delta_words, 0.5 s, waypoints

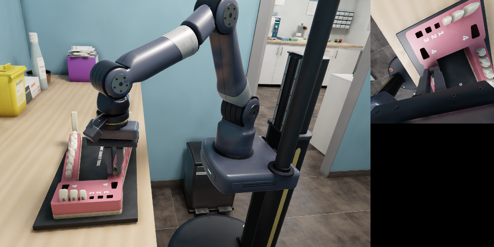R -143 376 522, 0 100 0, -100 0 -7, 11. Base. Camera 453, 3 42 91, 100 -8 0

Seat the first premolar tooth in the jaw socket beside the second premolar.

R down 4 open 20 B500500500
